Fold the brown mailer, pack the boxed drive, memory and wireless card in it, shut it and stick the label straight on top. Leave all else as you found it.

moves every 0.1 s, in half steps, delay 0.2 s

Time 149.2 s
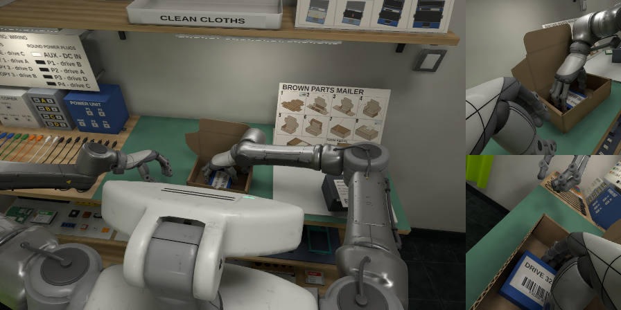C543 R488697424500600500402500522089t510499634i525604635m507603635r489604631e582622371 L440674409544589491447517417027t515471634i525428636m507428635r489426632e346596339

R504412495
R512416493t500501500i500498500m500498500r500498500
R536434487500508500500t501505500i500495500m500495500r500495500
R563458480500516500500t501508500i500495500m500495500r500495500
R586478472500520500500t501504500i500495500m500495500r500495500
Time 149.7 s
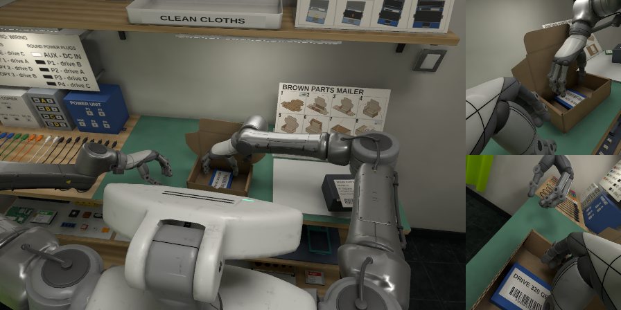C543 R489679423500600500403500523087t510499634i525602635m507602635r489603631e587610369 L440674409544589491447517417027t515471634i525428636m507428635r489426632e346596339

R598490467498522501500t501504500i500495500m500495500r500495500e581480452
R604496466498524501500t499500500i500499500m500499500r500495500
R604496466499524498500t500506500i500497500m500499500
R605496468499524498500t500501500m500499500r500499500
R605492472500522500500t500502500i500498500m500499500
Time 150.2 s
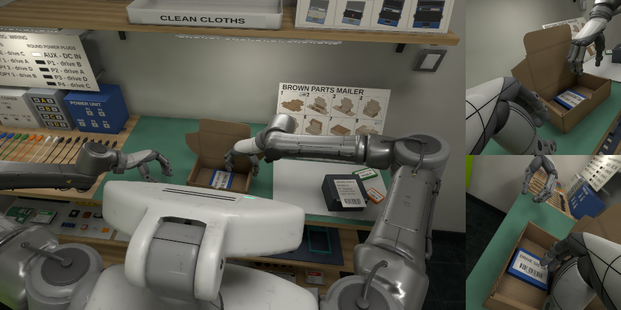C543 R512675416499600501409499541074t511506634i525596635m507596635r489594631e608605355 L440674409544589491447517417027t515471634i525428636m507428635r489426632e346596339

R605488479498522501500t500508500i500494500m500496500
R606484488497522499500t499500500i500499500m500499500e551476438
R607478497499520498500t500499500i500501500m500499500
R605476505500520500500
R603480511500520500500
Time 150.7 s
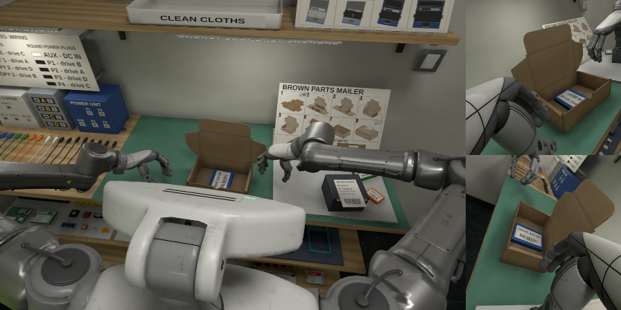C543 R539672411500600500419500559065t512511634i525591635m507593635r489594631e625601337 L440674409544589491447517417027t515471634i525428636m507428635r489426632e346596339

R605484517499522498500
R605492522499522498500
R605498524500522500500e514492470
R605500529500520500500
R603498530500520500500
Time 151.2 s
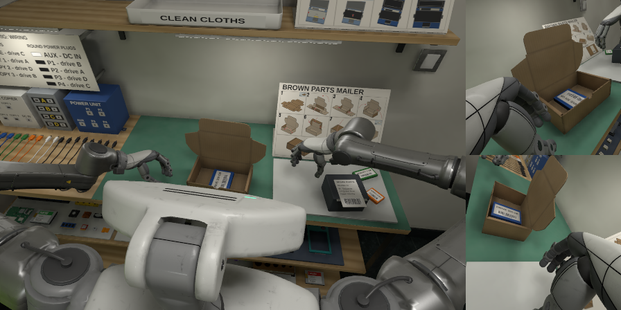C543 R566669415500600500432500573068t512509634i525593635m507594635r489594631e632598325 L440674409544589491447517417027t515471634i525428636m507428635r489426632e346596339

R603500530499522498500
R603500530501522497500
R603500530501522497500
R603500530502522499500e499504503
R603498530502522499500e496502509
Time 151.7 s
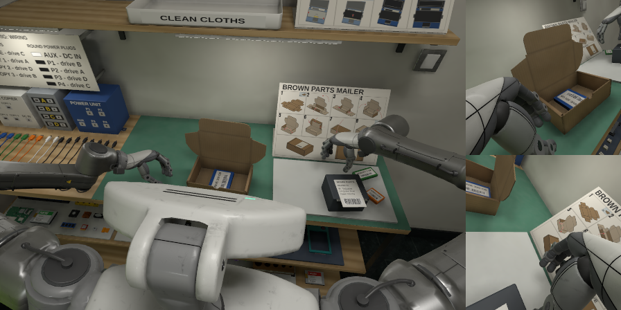C543 R593669423500600500446500584068t512509634i525593635m507594635r489594631e634599321 L440674409544589491447517417027t515471634i525428636m507428635r489426632e346596339

R603498530502522499500
R602500528499522498500
R595500528499520498500
R560498517501512497500
R522498505
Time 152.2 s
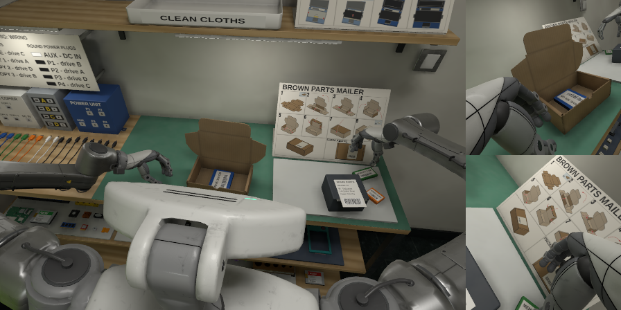C543 R620670431499600499464500593068t512509634i525593635m507594635r489594631e633601323 L440674409544589491447517417027t515471634i525428636m507428635r489426632e346596339

hold
hold
hold
hold
R497500499
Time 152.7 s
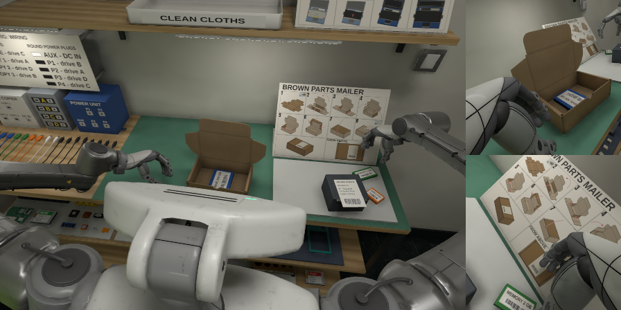C543 R626670433500600500467500594068t512509634i525593635m507594635r489594631e633601324 L440674409544589491447517417027t515471634i525428636m507428635r489426632e346596339

hold
R496498498
hold
hold
hold
R502540499
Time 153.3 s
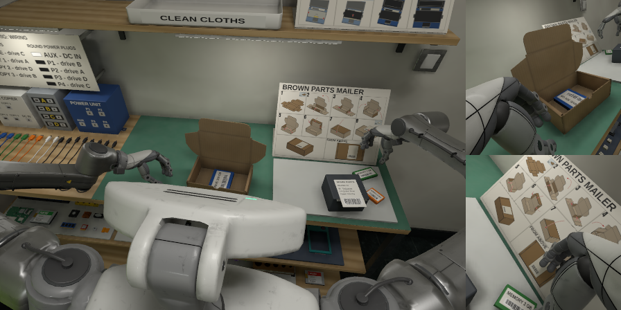C543 R625670433500600500467500594068t512509634i525593635m507594635r489594631e633601324 L440674409544589491447517417027t515471634i525428636m507428635r489426632e346596339

R502580499501502502500t500501500i500498500m500498500r500498500e494534518
R502602499t501504500i500495500m500495500r500495500
R503592498i500495500
R502576496t501504500i500495500m500495500r500495500
R500552496t501504500i500496500m500496500r500496500
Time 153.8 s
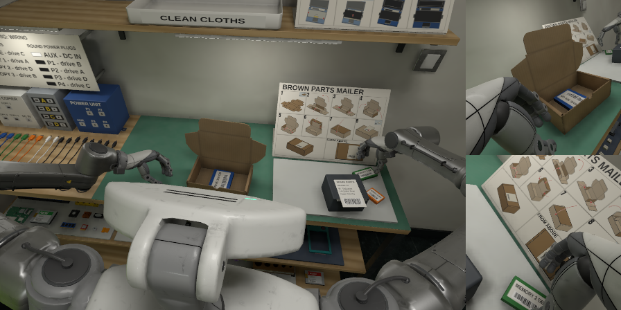C543 R626688433499600500468500595062t512512634i525589635m506590635r489590631e632609327 L440674409544589491447517417027t515471634i525428636m507428635r489426632e346596339

R498526497t500501500i500499500m500499500
Rt500506500i500497500m500498500
R499498498t500501500i500499500
Rt500502500i500498500
Ri500499500m500498500r500498500
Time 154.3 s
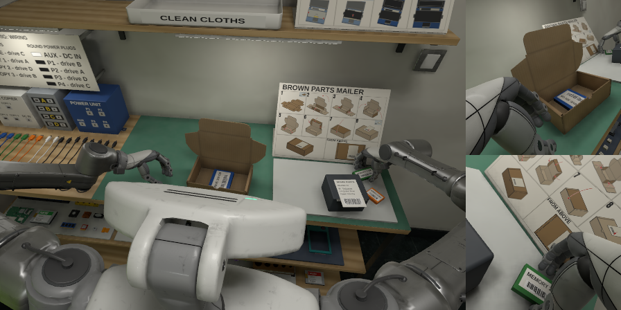C543 R626695433500600500468500595052t513517634i525585635m506585635r489586631e631613328 L440674409544589491447517417027t515471634i525428636m507428635r489426632e346596339

Rt501504500i500495500m500495500r500495500
Rt501508500i500492500m500492500r500492500
Rt502510500i500495500m500495500r500495500
Rt501504500i500495500m500495500r500495500
Ri500498499m500499499r500495500
Rt500509498i499494499m500497499
Rt501517496i499492498m500496498r500498500
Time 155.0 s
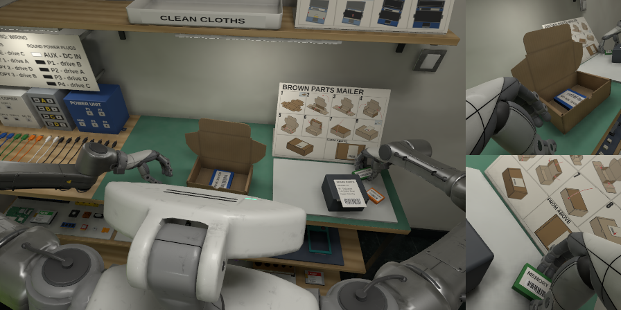C543 R626695433500600500468500595042t514521635i525579636m506579636r489579631e631613328 L440674409544589491447517417027t515471634i525428636m507428635r489426632e346596339

Rt501518496i499491498r500498499
Rt501518496i499490498m500494499r500497499
Rt501517496
Rt501517496r500498500
Rt501517497
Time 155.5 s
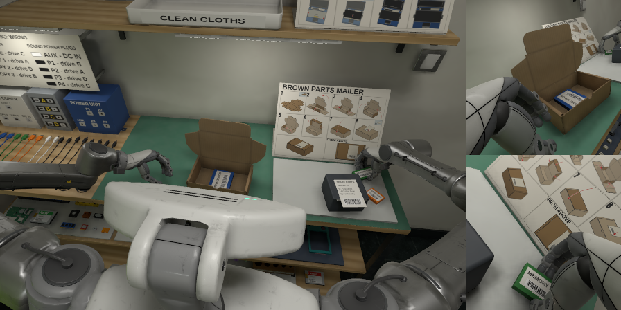C543 R626695433500600500468500595040t514522634i524578635m506578635r489578631e631613328 L440674409544589491447517417027t515471634i525428636m507428635r489426632e346596339

Rt501517497
Rt501517497r500497499
Rt501518496
R501498497t501518496
Rt501518496r500498500
Rt501518496
Rt501518496i500490498
Rt501518496
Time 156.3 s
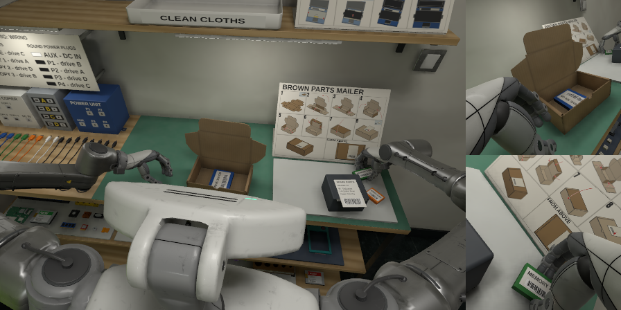C543 R626695433500600500468500595040t514522634i524578635m507578635r489578632e631613328 L440674409544589491447517417027t515471634i525428636m507428635r489426632e346596339

R499474498t501518496r500497499
R499430498t500518496e501464494
R498394497t500518496
R495384496t500518496r500498500
R480404491499498498500t500518496
R455430485500492500500t500518496
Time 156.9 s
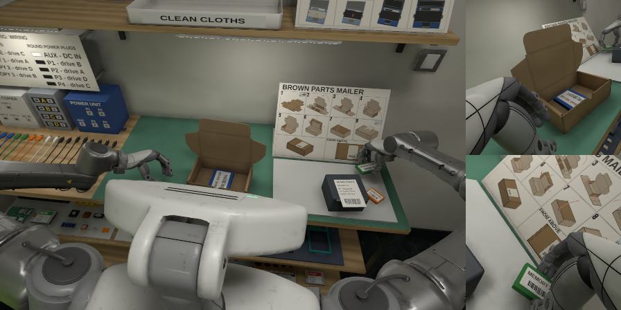C543 R626681433500600500468500595040t514522634i525578635m507578635r489577631e633604324 L440674409544589491447517417027t515471634i525428636m507428635r489426632e346596339

R427462477498484501500t500517496
R405482469498480501500t500517496e500484496
R393496465500478500500t500517496e499488498
R391500464500478500500t500517496e498494501
R391500464498478501500t500517496e495494508
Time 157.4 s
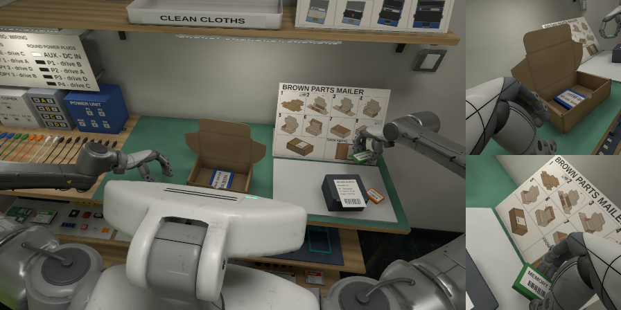C543 R610668428501600500458500591040t514522634i525578635m507578636r489577631e634598320 L440674409544589491447517417027t515471634i525428636m507428635r489426632e346596339

R391500464499478503500t500517496e492494514
R389500466499476503500t500517496
R392500466498476501500t500517496
R391500464498478501500t500517496
R391500464501478502500t500517497
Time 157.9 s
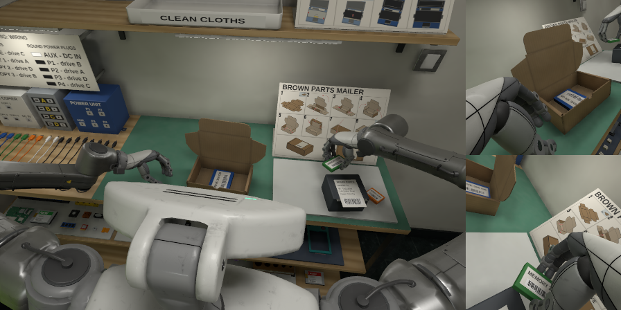C543 R582668420500600500440500580040t514522634i525578635m507578636r489577631e632597323 L440674409544589491447517417027t515471634i525428636m507428635r489426632e346596339

R391502469501478502500t500517497
R391506473498478501500t500517497e476506545
R392512478498478501500t500518496
R391518483501476502500t500518496
R392522489501476502500t500518496
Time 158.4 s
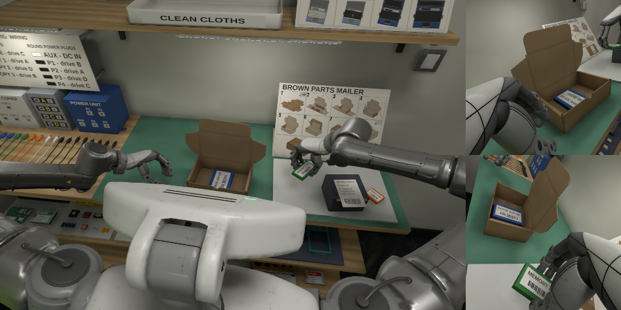C543 R553669413501600500426501567040t514522634i525578635m507578636r489577631e627599333 L440674409544589491447517417027t515471634i525428636m507428635r489426632e346596339

R392520497500476500500t500517496r500497499
R395516506500474500500t500517496e439514573
R396510515501468502500t500517496
R399504523501462502500t500517496r500499500
R399500527500460500500t500517497
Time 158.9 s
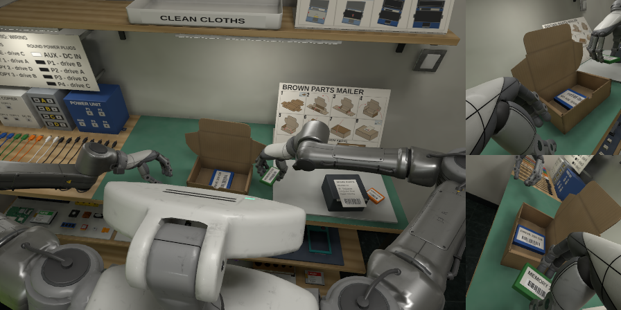C543 R526675412501600500413501549040t514522634i525578635m507578636r489576631e613604351 L440674409544589491447517417027t515471634i525428636m507428635r489426632e346596339

R400500529500468500500t500517497
R398500528501478502500t500517497e407520563
R403506525501490502500t500517497e411518553
R413514523t500517497e421516540
R439538515t500517497
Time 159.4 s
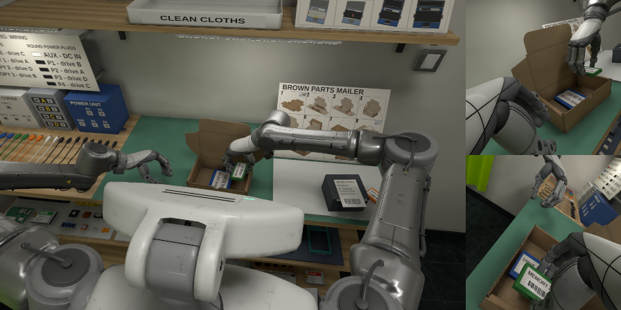C543 R499676420500600499403501522040t514522634i525578635m507578636r489577631e591607367 L440674409544589491447517417027t515471634i525428636m507428635r489426632e346596339

R469564507503500501500t500517496
R494574501t500517496
R503566498t500517496
R503542498t500517497r500498500
R502518496t500517497
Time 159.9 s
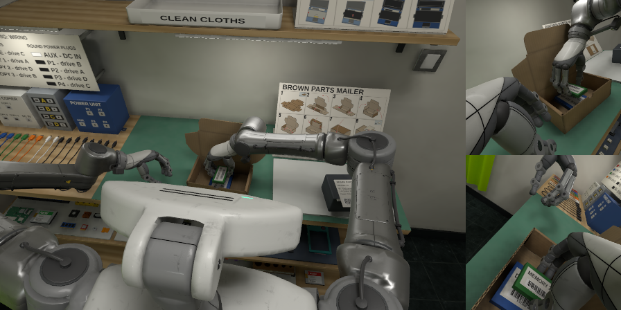C543 R487689424500600499402501522040t514522634i525578635m507578636r489577631e582617371 L440674409544589491447517417027t515471634i525428636m507428635r489426632e346596339

Rt500517497
Rt500518496
Rt500518496
Rt500518496
Rt500513498i499493499m500496499
Rt500504500i500498500m500499500r500499500
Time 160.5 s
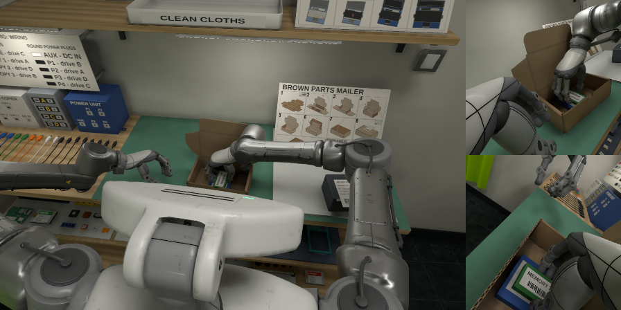C543 R487693424500600500402500522040t514522634i525578635m507578636r489577631e582619371 L440674409544589491447517417027t515471634i525428636m507428635r489426632e346596339

Rt500499500i500501500m500501500r500501500
hold
Ri500501500m500501500r500501500
Rt500500499i500501500m500501500r500501500
Rt500498500i500503500m500503500r500503500
Rt499494500i500506500m500506500r500509500
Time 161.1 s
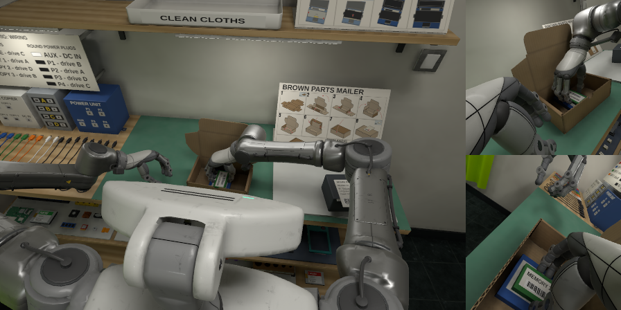C543 R488693424500600500402500522044t513520634i525579635m507580636r489578631e582619371 L440674409544589491447517417027t515471634i525428636m507428635r489426632e346596339

Rt499495500
Rt500498500r500505500
hold
hold
hold
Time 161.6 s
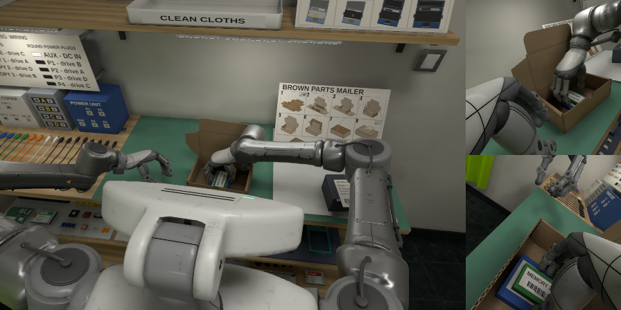C543 R488693424500600500402500522054t513516634i525585635m507586636r489587631e582619371 L440674409544589491447517417027t515471634i525428636m507428635r489426632e346596339

hold
hold
hold
R503498498
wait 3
R501462497e498478501
R505426497t500499500i500501500m500501499r500501500e506452501
R515412493500502500500t499496500i500505500m500505499r500504500
R529432486500504500500t499493500i500508500m500508500r500508500
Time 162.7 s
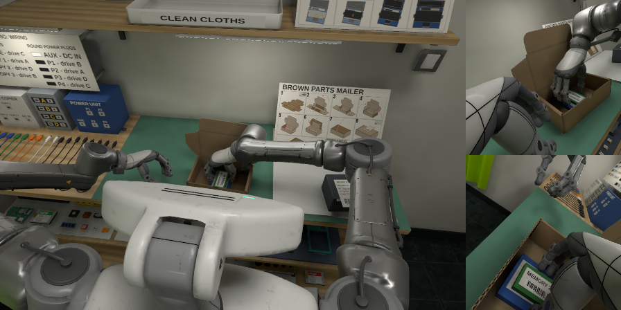C543 R488688424500600500402500522054t513516634i525585635m507586636r489587631e583613371 L440674409544589491447517417027t515471634i525428636m507428635r489426632e346596339

R559452482500510500500t498490500i499510500m500510500r500510500
R585476473498514501500t499492500i499508500m500508500r500508500
R603490469498518501500i500505500e586480449
R608494466500518500500
R608494466500518500500t500499500
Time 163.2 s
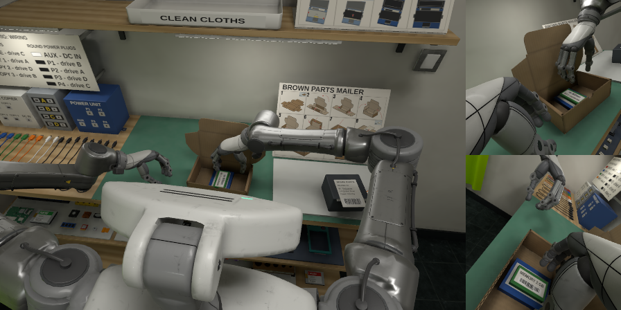C543 R501676419500600500404500530076t511505634i525597635m507597635r489598631e599606363 L440674409544589491447517417027t515471634i525428636m507428635r489426632e346596339

R606496467497518499500
R607492471497518499500
R608488480499518498500e564480432
R609482489500516500500e552478437
R608478496498516501500e545478439
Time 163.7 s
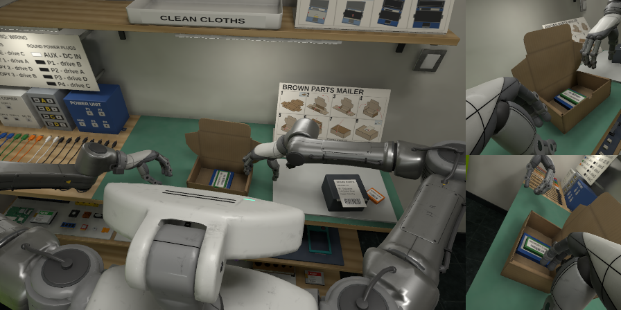C543 R529674412500600500411500545078t511504634i525598635m507598635r489598631e619602344 L440674409544589491447517417027t515471634i525428636m507428635r489426632e346596339

R608478499499516498500
R609478501499516498500
R609486498499516498500
R612492494500516500500
R610498491500516500500e526490446
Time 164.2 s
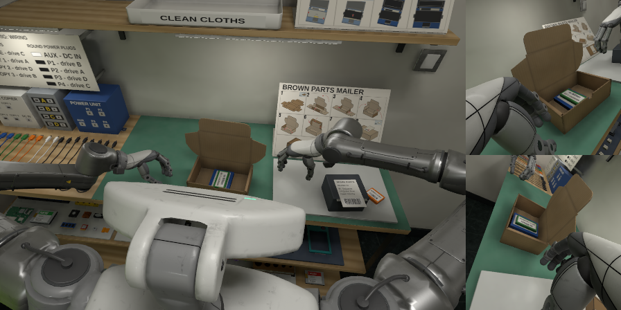C543 R557669411500600500418500557078t511504634i525598635m507598635r489598631e630597328 L440674409544589491447517417027t515471634i525428636m507428635r489426632e346596339

R611500490499516498500
R611500490499518498500
R609502489499518498500
R611500490500518500500
R610500491500516500500
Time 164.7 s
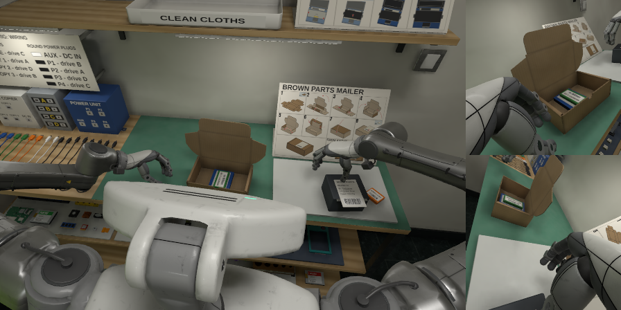C543 R585669409500600500428500569078t511504634i525598635m507598635r489598631e636595313 L440674409544589491447517417027t515471634i525428636m507428635r489426632e346596339

R610500491500516500500e508498471
R610500491499516498500e505496478
R610500491499518498500e504498481
R602500490499516498500
R566498492500510500500
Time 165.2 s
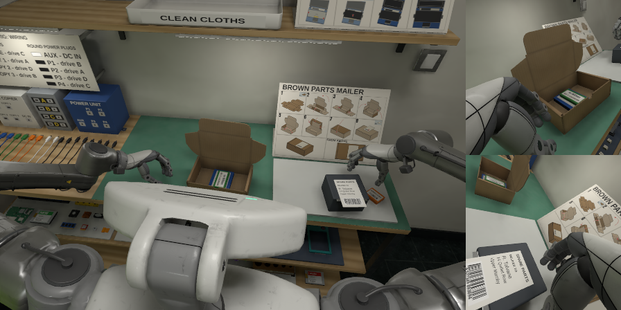C543 R614670407500600500439500579078t511504634i525598635m507598635r489598631e639595304 L440674409544589491447517417027t515471634i525428636m507428635r489426632e346596339

R526498496
hold
R496498500501500497500
hold
hold
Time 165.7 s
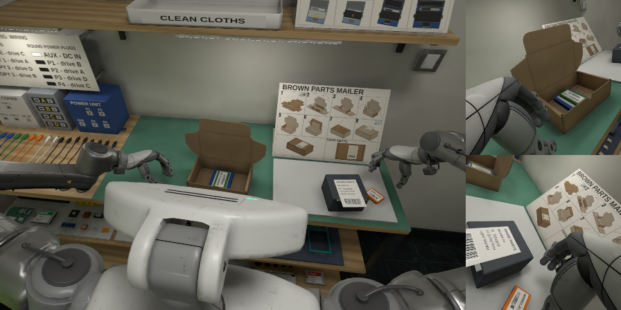C543 R626670406499600500444500583078t511504634i525598635m507598635r489598631e639595302 L440674409544589491447517417027t515471634i525428636m507428635r489426632e346596339

hold
hold
R496498498
hold
hold
hold
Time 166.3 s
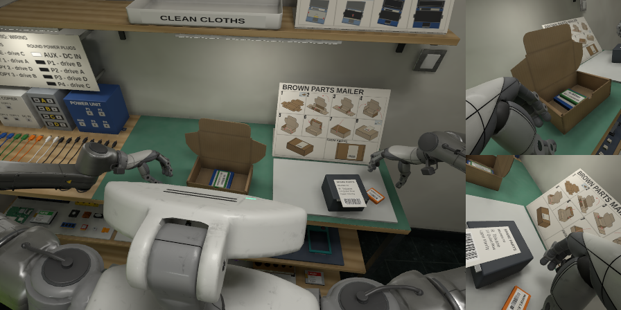C543 R625670406500600500444500583078t511504634i525598635m507598635r489598631e639595302 L440674409544589491447517417027t515471634i525428636m507428635r489426632e346596339

R499540498
R500580500t500501500i500498500m500498500r500498500
R500600500t501504500i500495500m500495500r500495500
R500592500e497536530
R499574498t501504500i500495500m500495500r500495500
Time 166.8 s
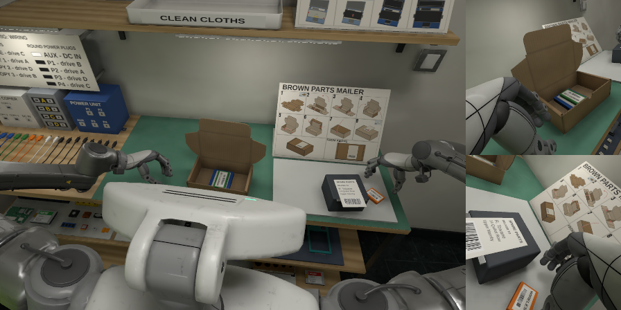C543 R625683406500600500444500583075t511505634i525596635m507596635r489596631e639600306 L440674409544589491447517417027t515471634i525428636m507428635r489426632e346596339

R499552498t501504500i500496500m500496500
R501528497t500501500i500499500m499500500
Rt500506500i500497500m500498500r500499500
Rt500501500i500499500m500499500
Rt500503500i500498500m500499500
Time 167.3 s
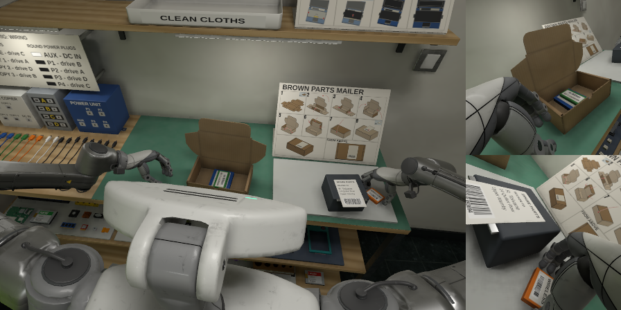C543 R625695406500600500444500583063t512511634i525590635m506591635r489591631e639605309 L440674409544589491447517417027t515471634i525428636m507428635r489426632e346596339

Ri500499500m500499500r500498500
Rt501504500i500495500m500495500r500495500
Rt501507500i500492500m500492500r500492500
Rt501509500i500495500m500494500r500495500
Rt500499500i500499500m500495500r500495500
Rt500502500i500498500m500499500r500495500
Rt500509499i499494499m500498499
Rt501518497i499491498m500497499r500498500
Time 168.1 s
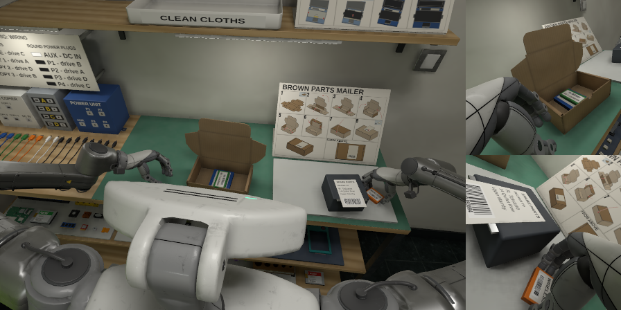C543 R625695406500600500444500583053t513514634i525584636m506583635r489583631e639605309 L440674409544589491447517417027t515471634i525428636m507428635r489426632e346596339

Rt501519497i499491499
Rt501519497i499490499m500495499r500498499
Rt501518497
Rt501518497
Rt501518497
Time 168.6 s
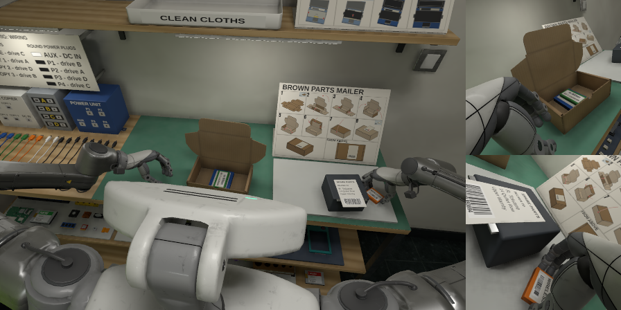C543 R625695406500600500444500583050t513517634i525583635m507583635r489583631e639605309 L440674409544589491447517417027t515471634i525428636m507428635r489426632e346596339

R498490497t501518497r500498500
R498452497t501518497
R499410498t501518497
R497386499t501518497
R489390497t501518497e498460485
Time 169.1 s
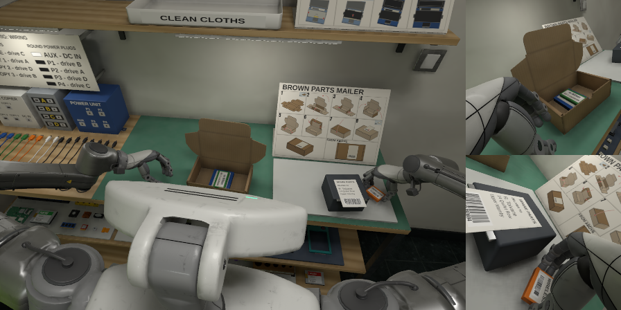C543 R625687406500600500444500583050t513517634i525583635m507583635r489583631e639601306 L440674409544589491447517417027t515471634i525428636m507428635r489426632e346596339

R465418501498496501500t500518497e495468496
R435448505498490501500t500518497e493480511
R407476506500486500500t500518497i500489498
R393492506500484500500t500518497
R384496506500482500500t500518497
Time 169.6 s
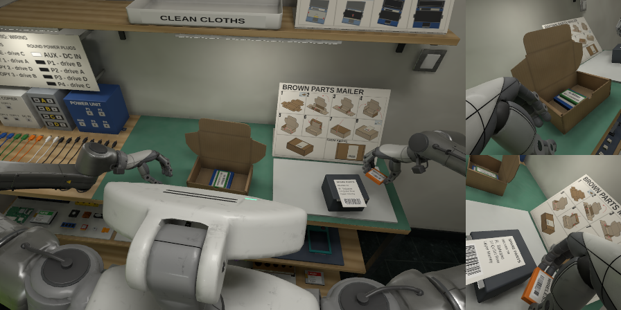C543 R614669407500600500439500579050t513517634i525583635m507583635r489583631e638594305 L440674409544589491447517417027t515471634i525428636m507428635r489426632e346596339

R384498506500482500500t500518497
R384500506501482502500t500518497e484504550
R386500505501482502500t500518497
R386498505501482502500t500518497
R386498505500482500500t500518497
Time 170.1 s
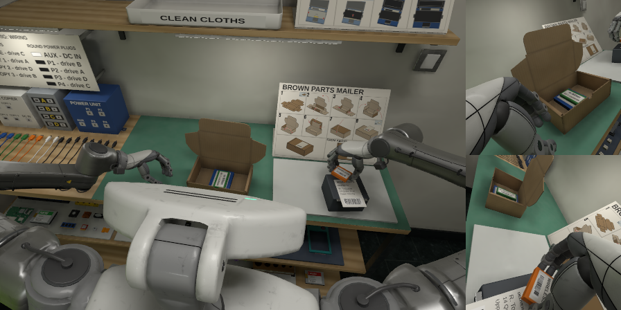C543 R584669410500600500427500569050t513517634i525583635m507583635r489583631e635595315 L440674409544589491447517417027t515471634i525428636m507428635r489426632e346596339

R386500505500482500500t500518497
R384504504501482502500t500518497e467508568
R385508501501484502500t500518497e462508568
R387514497501484502500t500518497e461516567
R391520495501484502500t500518497e459522566
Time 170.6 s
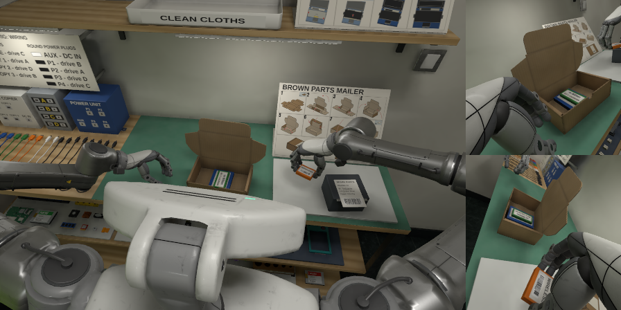C543 R554670411501600500418500557050t513517634i525583635m507583635r489583631e628597331 L440674409544589491447517417027t515471634i525428636m507428635r489426632e346596339

R390520498501482502500t500518497e450524571
R391518502500480500500t500518497e442522574
R391514511500476500500t500518497e433520575
R392508520501472502500t500518497e424520575
R390504528501470502500t500518497e414524577
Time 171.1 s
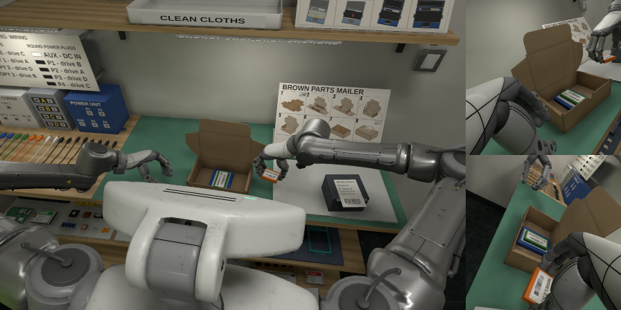C543 R525675413501600499409501541050t513517634i525583635m507583635r489583631e614602350 L440674409544589491447517417027t515471634i525428636m507428635r489426632e346596339

R392500532501474502500t500518497e410518570
R393502529501480502500t500518497
R395504528t500518497
R404510527503496501500t500518497
R437538516t500518497
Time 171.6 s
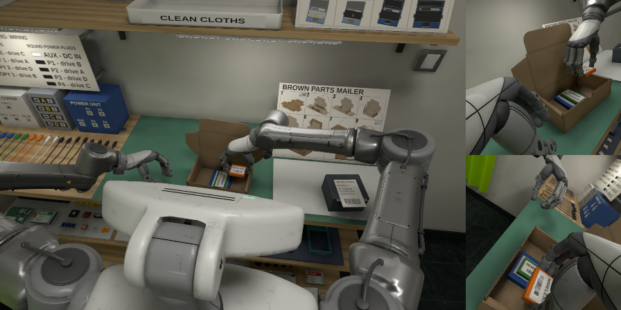C543 R497676421500600499403500522050t513517634i525583635m507583635r489583631e591607367 L440674409544589491447517417027t515471634i525428636m507428635r489426632e346596339

R468560508t500518497e461538517
R491566501t500518497
R502552499t500518497
R505532497t500518497
Rt500518497
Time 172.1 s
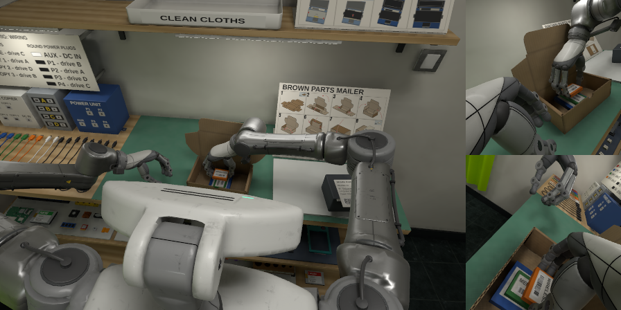C543 R487688424500600500402500522050t513517634i525583635m507583635r489583631e582613372 L440674409544589491447517417027t515471634i525428636m507428635r489426632e346596339

Rt500518497
Rt500518497
Rt500518497
Rt500518497
R503498498t500518497
R505498497t500518497
Rt500518497
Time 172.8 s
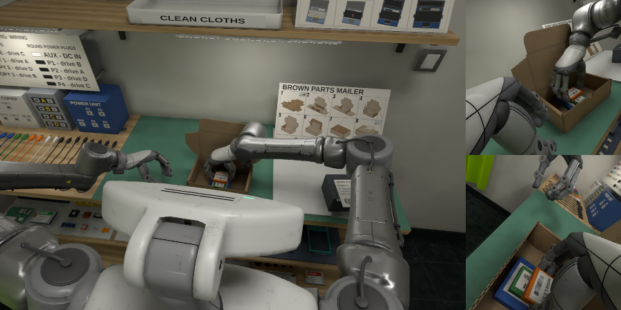C543 R488691424500600500402500522050t513517634i525583635m507583635r489583631e582616371 L440674409544589491447517417027t515471634i525428636m507428635r489426632e346596339

Rt500518497
Rt500518497
Rt500518497
Rt500509499i499495500m500497500r500499500
Rt500499500i500499500m500499500r500499500
Ri500501500m500501500r500501500
hold
Rt500501500i500501500m500502500r500502500
